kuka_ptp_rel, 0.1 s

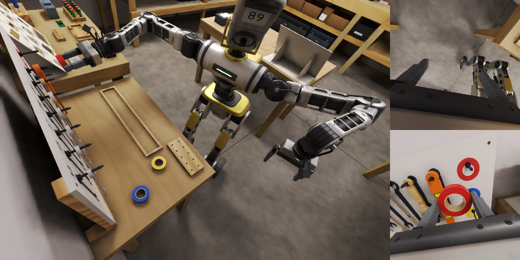R joints 98 98 -97 118 17 -37 -105, 504 -495 306, 95 -26 -16, -27 -96 0, 65. L joints 34 106 -24 126 107 -91 28, 286 392 212, 0 0 -100, 0 -100 0, 110. Torso joints 334. Base. Camera 752 215 760, -56 -25 -79, -57 81 16

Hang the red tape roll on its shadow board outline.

R: PTP_REL {A1 0.33, A2 -0.09, A3 -0.21, A4 -3.14, A5 -4.27, A6 3.16, A7 3.38}
R: GRIP(59.2)
L: PTP_REL {A1 0.04, A2 0.03, A3 0.03, A4 -0.05, A5 0.07, A6 -0.05, A7 -0.05}
